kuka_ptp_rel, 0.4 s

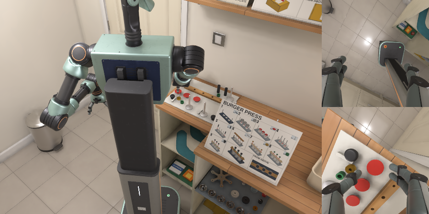R joints 35 -10 49 -8 -84 1, 586 -145 62, 0 0 -100, 99 10 0, 62, tips 0 -40 146, 12 39 147, -12 39 147. L joints -40 26 138 20 -95 109, 214 283 127, 0 0 -100, 0 -100 0, 126, tips 0 75 145, 12 -74 147, -12 -74 147. Torso joints 931. Base. Camera -912 -243 1203, 74 11 -66, 12 -99 -3

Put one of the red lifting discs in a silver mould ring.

R: PTP_REL {A1 0.02, A2 0.20, A3 -0.12, A4 0.17, A5 0.13, A6 -0.12}
R: GRIP(62.8)
L: PTP_REL {A1 -0.02, A2 -0.08, A3 0.04, A4 -0.08, A5 -0.03, A6 -0.05}
